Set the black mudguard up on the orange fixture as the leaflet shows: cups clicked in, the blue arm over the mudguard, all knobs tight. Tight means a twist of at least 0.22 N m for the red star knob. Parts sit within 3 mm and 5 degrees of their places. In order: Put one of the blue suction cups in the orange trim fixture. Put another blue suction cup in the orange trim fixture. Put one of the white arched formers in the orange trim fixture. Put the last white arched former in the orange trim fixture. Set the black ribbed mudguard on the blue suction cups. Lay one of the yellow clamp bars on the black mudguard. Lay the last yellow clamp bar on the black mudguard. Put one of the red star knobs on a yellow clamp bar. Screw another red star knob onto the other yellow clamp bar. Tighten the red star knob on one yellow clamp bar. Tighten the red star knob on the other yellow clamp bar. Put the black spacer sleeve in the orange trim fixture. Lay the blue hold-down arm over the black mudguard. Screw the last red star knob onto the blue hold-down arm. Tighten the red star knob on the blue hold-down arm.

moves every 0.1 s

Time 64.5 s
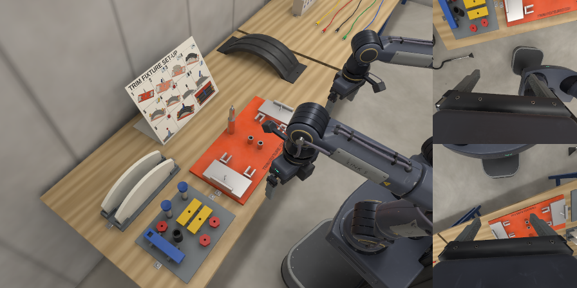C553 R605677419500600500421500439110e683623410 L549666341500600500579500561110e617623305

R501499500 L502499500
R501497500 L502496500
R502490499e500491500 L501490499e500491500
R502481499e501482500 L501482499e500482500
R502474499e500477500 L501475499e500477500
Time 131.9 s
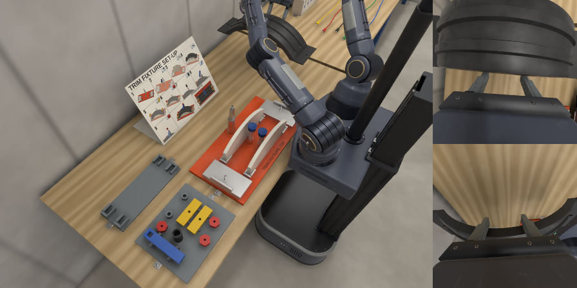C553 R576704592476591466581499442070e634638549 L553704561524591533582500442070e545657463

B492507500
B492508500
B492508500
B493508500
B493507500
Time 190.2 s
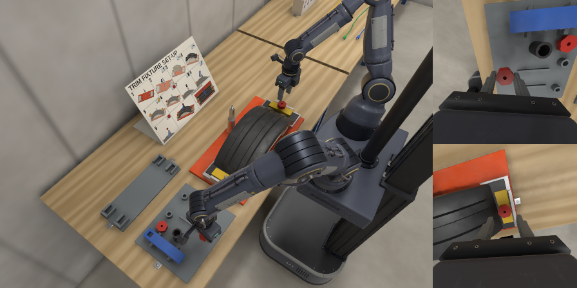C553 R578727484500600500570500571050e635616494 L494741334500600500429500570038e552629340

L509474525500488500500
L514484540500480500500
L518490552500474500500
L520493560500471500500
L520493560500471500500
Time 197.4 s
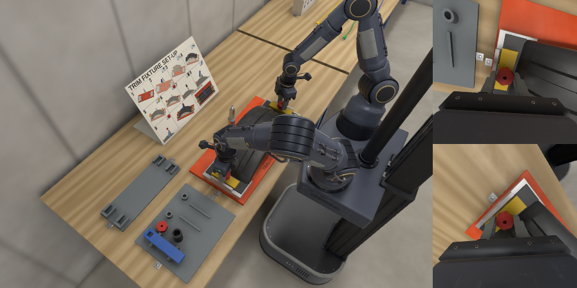C553 R578742484500600500517500402038e618617476 L512742392500600500555500584038e547628349

R500500499500554500500 L500500500500558500500e495509487
R500500499500554500500 L500500500500559500500
R500500499500553500500 L500500500500558500500
R500500499500554500500 L500500500500558500500
R500500499500555500500 L500500500500559500500e496511488
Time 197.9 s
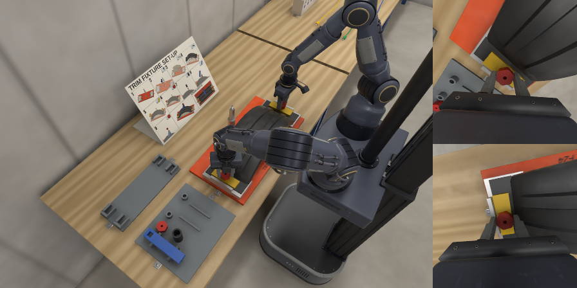C553 R578742484500600500427500432038e614617466 L512742392500600500600500493038e545632344

R500500500500555500500 L500500500500559500500
R500500500500554499500 L500500500500559500500
R500500500500554499500e489507472 L500500500500559500500e496512488
R500500499500553500500 L500500500500558500500
R500500499500554499500 L500500500500558500500
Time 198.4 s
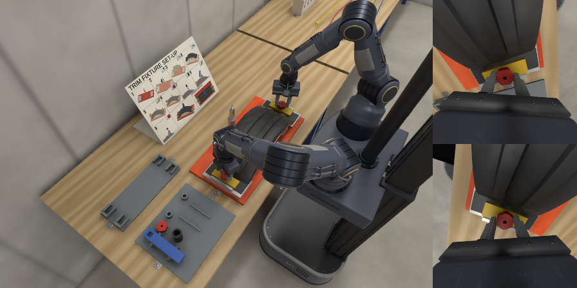C553 R578743484500600500403500524038e610620453 L512742392500600500542500409038e544637338

R500500499500554499500 L500500500500558500500e496513488
R500500499500550500510 L500500500500554500510
R500500499500531500509 L500500500500534500509
L500500500500514500500
hold
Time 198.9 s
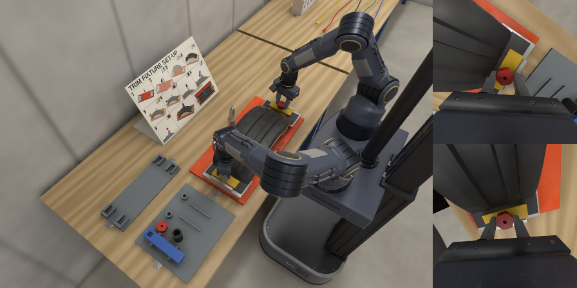C553 R578743484500600500432500573040e606623444 L512742392500600500480500402040e543642334

R500500500500500500500
hold
R503499500500496500500 L502499500500496501500
R503499500500476500500 L502499500500476501500
R502500500500454500500 L501499500500455500500e501492507
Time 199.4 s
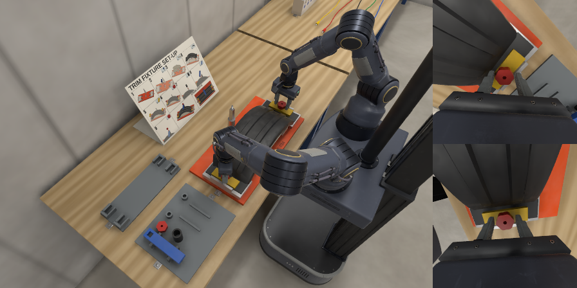C553 R578743484500600500417500556047e607622445 L512743392500600500504500400047e543641335

R501500501500444500500 L501499501500445500500
R501500500500442500500 L501499500500442500500
R501499500500441500500 L502499500500440500500e503490510
R502499500499441500500 L502499500500440500500
R501499500500441500500 L501499500500441500500
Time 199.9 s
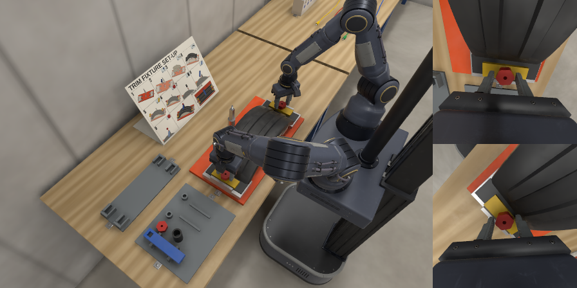C553 R578743484500600500411500454047e612618460 L512743392500600500589500455047e544635340

R501500501500443500500e506498521 L501499500500442500500
R501500500500442500500 L501499500500442500500
R501499500500443500500 L501499500500443500500e502493509
R501499500500442500500 L501499500500441500500
R502500500500442500500 L501499500500441500500
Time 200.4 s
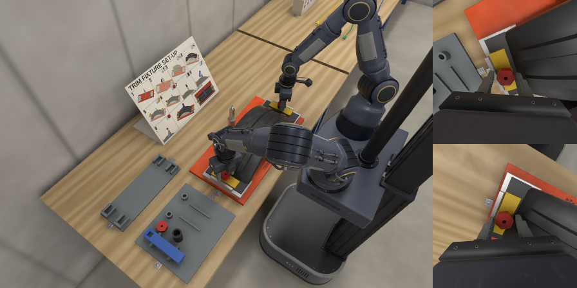C553 R577743484500600500498500400047e616617472 L512743392500600500583500556047e546630346

R502500500500442500500 L502499500500442500500
R501499500500441500500 L502499501500441500500e502494510
R501499500500443500500 L502499500500442500500
R501500500499442500500 L501499500500442500500
R502500500499442500500 L501499500500442500500
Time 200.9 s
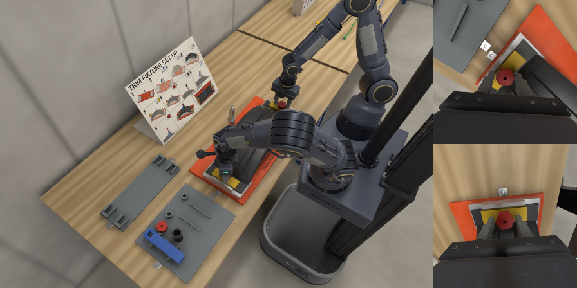C553 R577743484500600500587500451047e620618484 L512743392500600500489500599047e547627352

R501500501500441500500e505504518 L501499500500441500500e501495509
R501499500500443500500 L501499500500442500500
R501499499500443500500 L501499500500442500500
R501500500500441500500 L501499501500441500500
R502500501500446500460 L501499500500447500460
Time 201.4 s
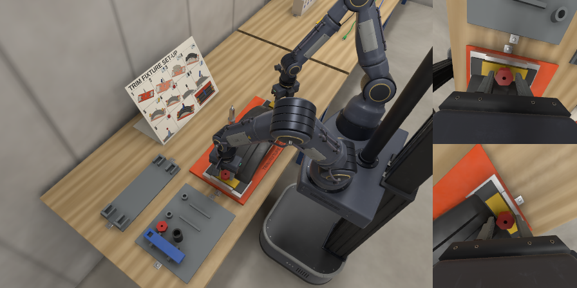C553 R577743484500600500585499552047e623621494 L512743392500600500408500539047e548624358

R501499500499467500460 L501499499500466500460
R501499500499488500460 L501499500500487501460
R501500500500498501500
R501500499500500501462 L500499500500500500462
L500499500500500500500
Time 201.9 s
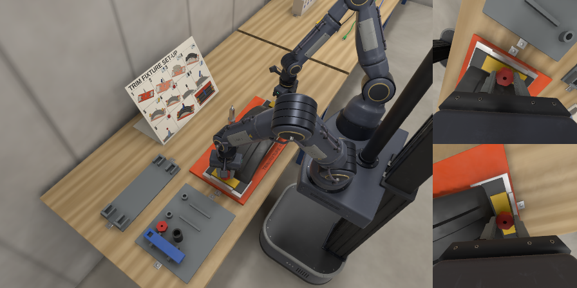C553 R578743484500600500573500568038e624622497 L512743392500600500402500519038e549623360

R501500499500504500500 L500499500500505500500e498502496
R501500499500524500500 L500499500500525500500e497504492
R501500499500546500500 L500499500500546500500
R501500499500557500500e493493479 L500499500500557500500
R501500499500558500500 L500500500500558500500
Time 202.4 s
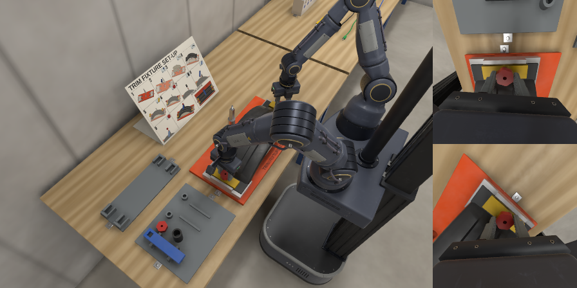C553 R578743484500600500600500510038e623620492 L512743392500600500434500575038e548624356

R501500499501559500500 L500500500500560500500
R500500499501558500500 L501500500500559500500
R500500499501560500500 L501500500500560500500e496508487
R500500499500559500500 L501500500500558500500
R500500499500560500500 L501500500500559500500
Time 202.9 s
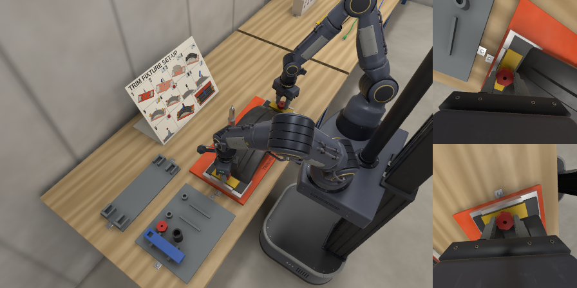C553 R578743484500600500557500418038e619618481 L512743392500600500534500594038e547627350

R500500499501559500500 L501500500500559500500
R500500499500560500500 L501500500500560500500e496509487
R500500499500558500500 L500500499500558500500
R500500499501559500500 L500500499500559500500
R500500500500559500500e489502472 L500500499500558500500
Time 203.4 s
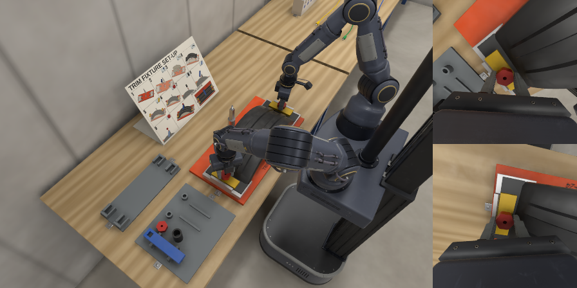C553 R578743484500600500455500411038e616617470 L512743392500600500599500515038e545631345

R500500500500560500500 L500500499500559500500
R500500500500558499500 L500500499500558500500e496511487
R500500500500559499500 L500500499500559500500
R500500500500559499500 L500500499500559500500
R500500500500560499500 L500500499500559500500e497512488
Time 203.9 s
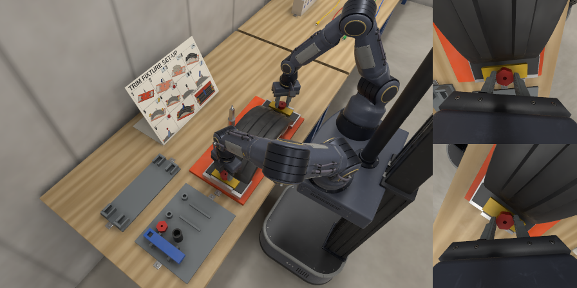C553 R578743484500600500400500497038e611619456 L512743392500600500561500420038e544636339

R500500500500559499500 L499500499500559500500
R500500500500558499500 L499500499500559500500
R500500500500556499500 L499500500500556500500e496513489
R500500500500536499500 L499500500500536500500
R500500500500513500500
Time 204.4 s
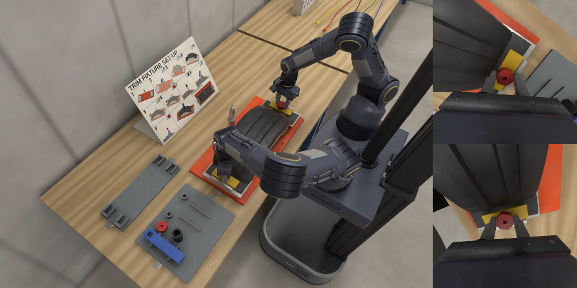C553 R578743484500600500432500573038e606623444 L513743392500600500480500402038e542642333

hold
hold
R500500500500500500510 L499500500500500500510
R500500500500500500509 L499500500500500500509
hold
hold
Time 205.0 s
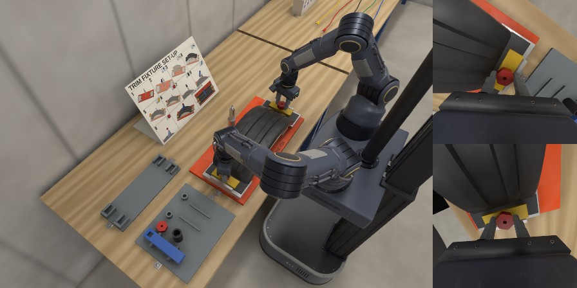C553 R577743484499600500432499574045e606624443 L513743392500600500480500402038e542642333

R501500500500499499500
hold
hold
hold
R502499500500496500500 L502499500500495500500
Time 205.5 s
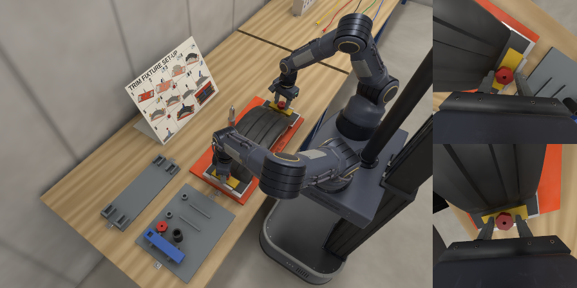C553 R577743484500600500432500573047e605624443 L512743392500600500480500402047e542642333

R502499500500476501500 L503498500500476500500
R502500500499455501500 L502499501500455500500e502491508
R502500500500443500500 L501499501500443500500
R501500500500441500500 L501499500500440500500
R501499500500442500500 L501499500500441500500e502490510
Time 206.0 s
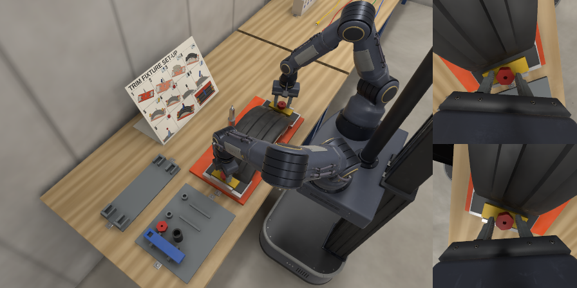C553 R577743484500600500400500506047e610620454 L512743392500600500553500415047e544637338

R501499501500441500500 L502499500500441500500
R501499500500442500500 L501499500500443500500
R502500500500442500500 L501499500500441500500e502491511
R502500500500443500500 L501499500499442500500
R501499500500443500500 L501499500500442500500
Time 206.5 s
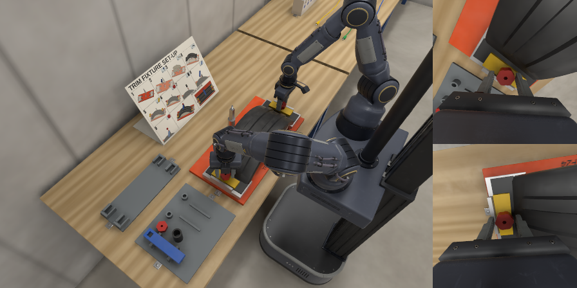C553 R578743484500600500448500415047e614617467 L512743392500600500600500507047e545632344

R501499500499443500500 L502499500500443500500
R501500500499441500500e506501521 L502499500500441500500e502494509
R502500501500441500500 L502499501500441500500
R501499500500443500500 L501499500500442500500
R501499500500442500500 L501499500500442500500
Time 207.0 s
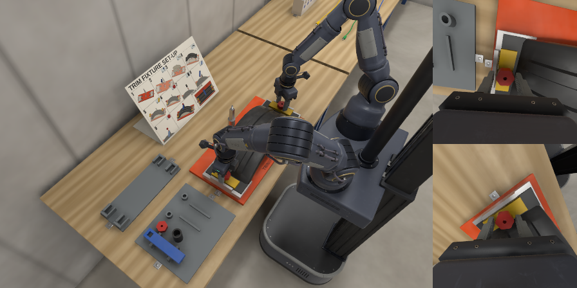C553 R577743484500600500550500413047e618617479 L512743392500600500541500591047e547628349

R501500500500443500500 L501499500500443500500
R502500500500443500500 L501499500500442500500e501495509
R502499500500441500500 L501499500500441500500
R501499500499441500500 L501499500500441500500
R501500500499441500500 L501499500500441500500
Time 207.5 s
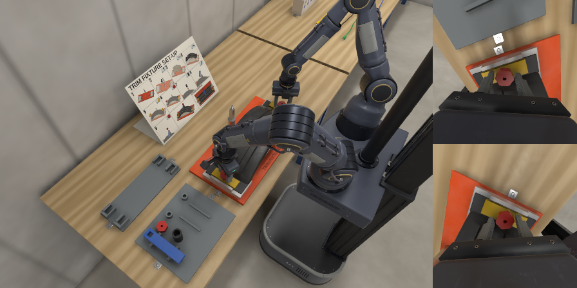C553 R578743484501600500600499502047e622620490 L512743392500600500440500580047e548625355

R501500501500443501500 L501499500500442500500e502496509
R501500500500446501460 L501499500500445501460
R501499499500466500460 L502499500500466501460
R501500500500487500460 L502499500500487500460
hold
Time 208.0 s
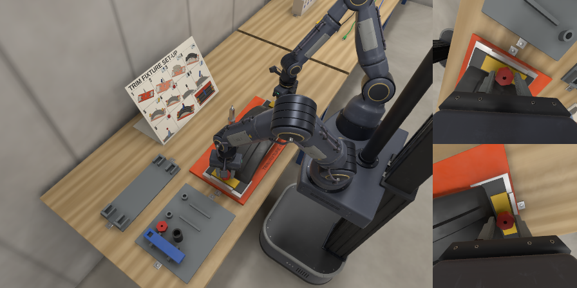C553 R578743484500600500573500569039e624622497 L512743392500600500402500519038e549623359

R501500499499501500462 L500500500500501500462
hold
R501500499500504500500 L500500500500504500500
R501500499500524500500 L500500500500524500500
R501500499500545500500e495494483 L500500500500546500500
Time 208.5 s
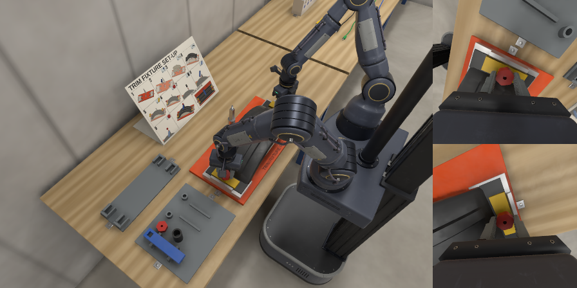C553 R578743484500600500582500558038e623622496 L512743392500600500405500532038e549623359

R501500499500556500500 L500500500500557500500
R501500499500559500500 L500500500500560500500e496507487
R501500499500560500500 L500500500500560500500
R500500499500558500500 L500500500500559500500
R500500499501560500500 L500500500500561500500
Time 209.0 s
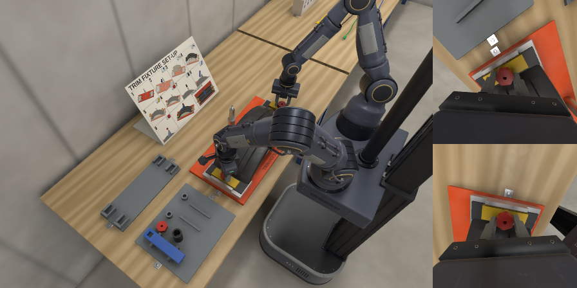C553 R578743484500600500591500458038e621619486 L512743392500600500480500598038e547626353

R500500499501559500500 L500500500500560500500e496508487
R500500499501560500500 L500500500500560500500
R500500499501559500500 L500500500500559500500
R500500499500559500500e490498474 L500500500500560500500
R500500499501559500500 L500500500500560500500
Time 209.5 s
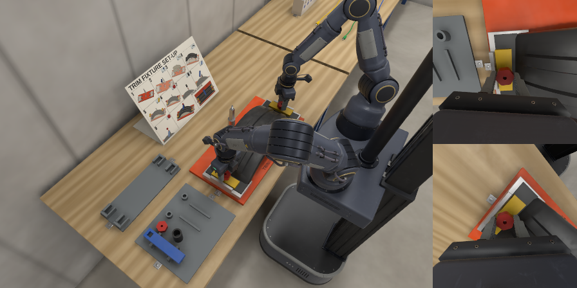C553 R578743484500600500506500400038e617617475 L512743392500600500577500564038e546630347

R500500499501558500500 L500500500500559500500e496510487
R500500500501559500500 L500500500500560500500
R500500500501559500500 L500500500500560500500
R500500500500559500500 L500500500500560500500e496511488
R500500500500560499500 L500500500500560500500
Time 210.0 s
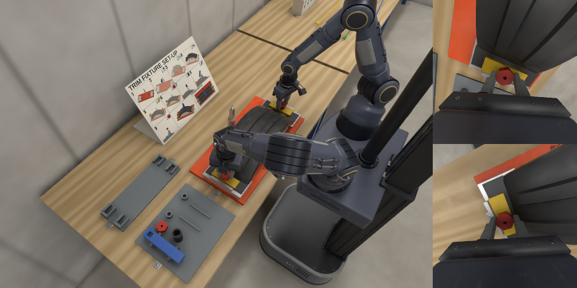C553 R578743484500600500415499447038e613618462 L512743392500600500593500463038e544634341

R500500500500558499500 L500500500500559500500
R500500500500559499500 L500500500500559500500e496513487
R500500500500558499500 L500500500500559500500
R500500500500559499500 L500500500500560500500
R500500500500555499510 L500500500500556500510e496513489
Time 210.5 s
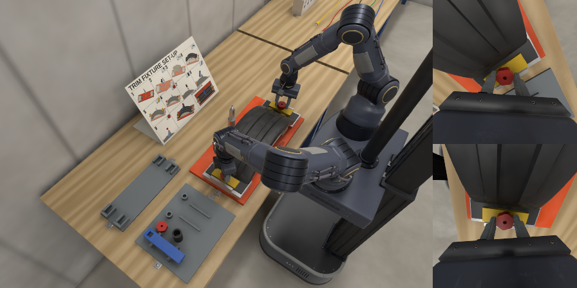C553 R578743484499600500412500548038e608621449 L512743392500600500513500401038e543640335

R500500500500536499509 L500500500500536500509
L500500500500514500500
hold
hold
hold
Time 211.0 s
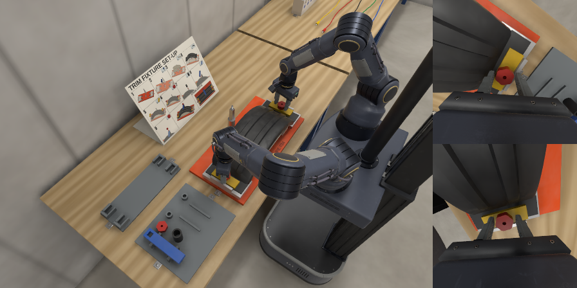C553 R577743484500600500432500573047e606624444 L512743392500600500480500402047e542643333

R503499500500496500500 L502498500500496500500
R502499500500476500500 L502499500500475500500
R502500500500454500500 L501499500500453500500
R501500501500443500500 L501499501500443501500e502490509
R501499501500441500500 L501499500500442501500
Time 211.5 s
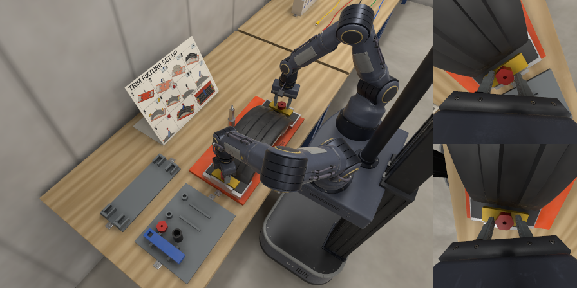C553 R578743484500600500403500525047e608620451 L512743392500600500536500407047e543639336

R501499500499441500500 L501499499500441500500
R502499500499440500500 L501499500500439500500
R501500500500441500500e508496523 L502499501500440500500
R501500500500441500500 L502499500500440500500
R501499500500441500500 L501499500500441500500e501493509
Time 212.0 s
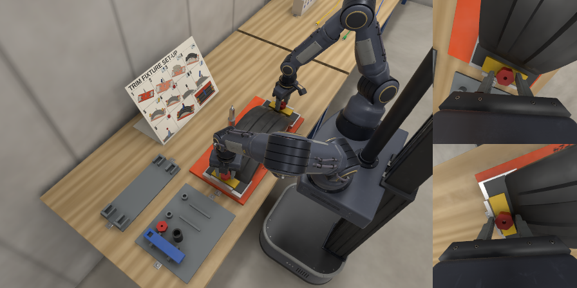C553 R577743484500600500433500426047e613618465 L512743392500600500599500489047e545633343

R502499501499441500500 L501499500500441500500
R502500500499441500500 L501499500500441500500
R501500500500441500500 L501499501500440500500
R501499500500441501500e507502519 L501499500500440500500
R502499500500441500500 L501499500500441500500
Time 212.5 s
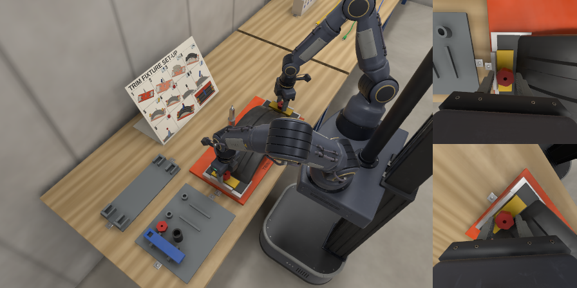C553 R577743484500600500535500406047e617617477 L512743392500600500556500583047e546629349

R502500500500441500500 L502499500500441500500e502495508
R501500500500442500500 L501499500500442500500
R501499500499441500500 L502499500500440500500
R501499500499441500500 L501499500500441501500
R501500500500440500500 L501499500500440501500
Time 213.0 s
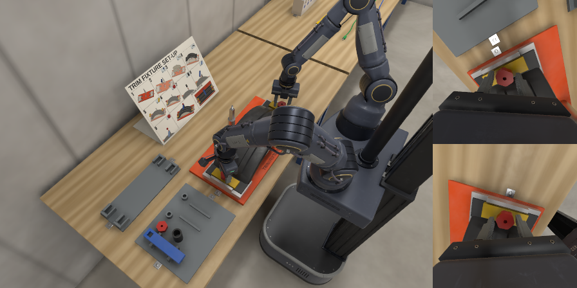C553 R577743484500600500599500487047e621620489 L512743392500600500453500588047e547625355

R501500500500441500500 L501499500500441500500e502496509
R501500500500442500500 L501499500501441500500
R501499500499440500500e505506517 L501499500500440500500
R502499500499441500500 L502499500500441500500
R501500500500445501500 L501499500500445500500
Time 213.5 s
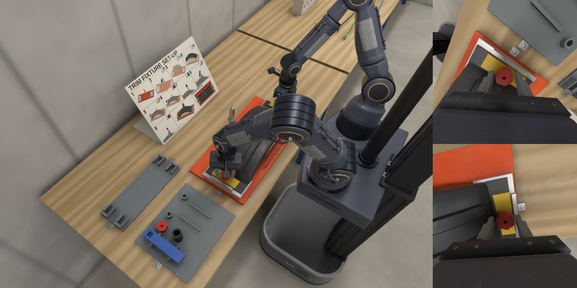C553 R577743484501600500557500582047e624623498 L512743392500600500400500498047e549623360

R501500500500465501500 L501499500500465500500
hold
hold
hold
R501500500500500500460 L501500500500500500460
R501500500500500500460 L501500500500500500460
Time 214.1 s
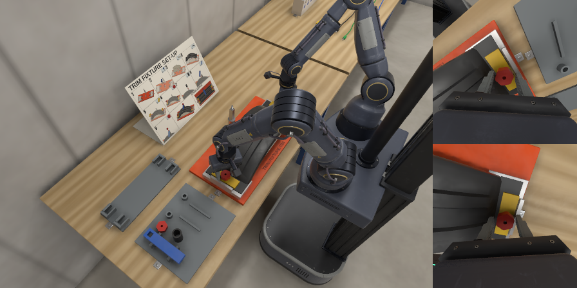C553 R577743484500600500529500596047e625624501 L512743392500600500405500468047e549622362

R501500500500500500460 L501499500500500501460
hold
L500499499500500501462
R501499499500500500490
R501499499500513500490 L500499500500512500500
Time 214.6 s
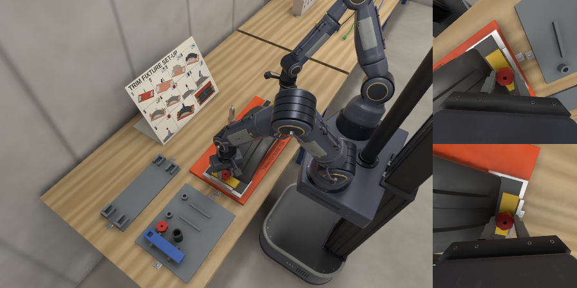C553 R578743484500600500529500596038e625624501 L512743392500600500405500468038e549622363

R501499499500536500490 L500499500500533500500e497504491
R501499499500552500500 L500499500500548500500
R501499499500558500500 L500499499500554500500
R501499499500558500500 L500499499500555500500
R501499499500558500500 L500499500500555500500
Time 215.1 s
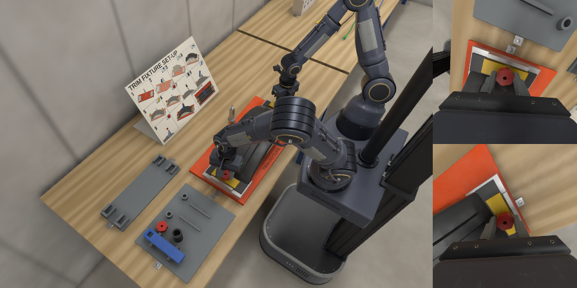C553 R578743484500600500591500541038e623621494 L512743392500600500410500545038e548624358

R501499499500559500500e493493479 L500499500500555500500e496507488
R501499499500559500500 L500499500500555500500
R500499499500559500500 L500499500500555500500
R500499499500558500500 L500499500500555500500
R500499499500558500500 L500499500500555500500
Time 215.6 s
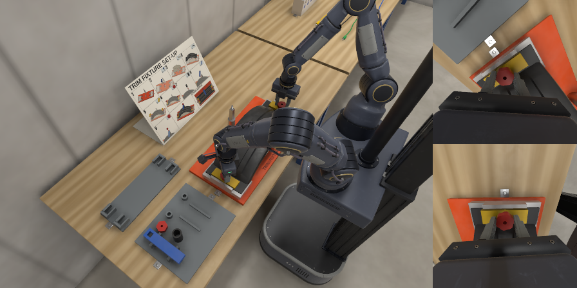C553 R578743484500600500580500439038e620618484 L512743392500600500488500599038e547626352

R500499499500558500500 L500499500500554500500e497508488
R500499499500558500500 L500499500500555500500
R500499499500559500500 L500499500500556500500
R500499499500557500500e489499474 L500499500500554500500
R500499499500557499500 L500499500500553500500
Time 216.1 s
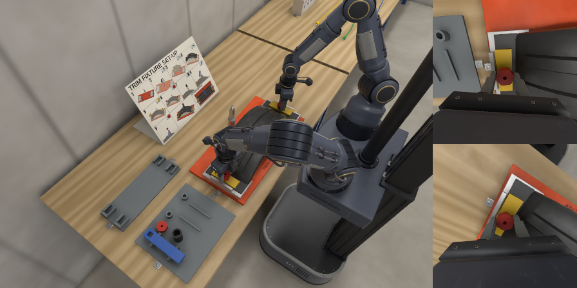C553 R578744484500600500486500401038e616617472 L512743392500600500576500565038e546630347

R500499499500558499500 L500499500500554500500e496510488
R500499500500557500500 L500499500500554500500
R500499500500558500500 L500499500500554500500
R500499500500558500500 L500499500500555500500
R500499500500557500500 L500499500500554500500e496511488
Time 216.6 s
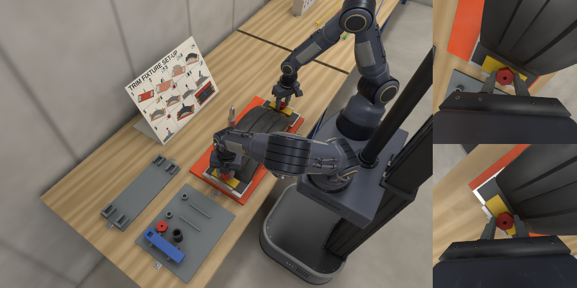C553 R578744484500600500407500464038e611618460 L512743392500600500596500473038e544634342

R500499500500559500500 L500499500500555500500
R500499500500553500500 L500499500500550500500
R500499500500545500500 L500499500500544500500
R500499500500537500500 L500499500500537500500e497509492
R500499500500530500500 L500499500500531500500
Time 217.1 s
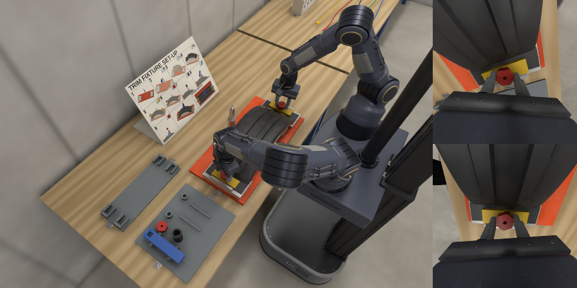C553 R578744484500600500413500550038e607622448 L512744392500600500544500410038e543639337

R501499500500521500500 L500499500500522500500
hold
R501499500500504500500 L500499500500505500500
hold
hold
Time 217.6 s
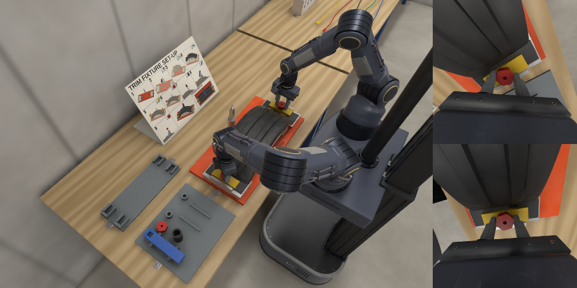C553 R578744484500600500423500564038e606623446 L512744392501600500527500404038e543640336

R501499500500501500512 L500499500500502501512
hold
hold
hold
hold
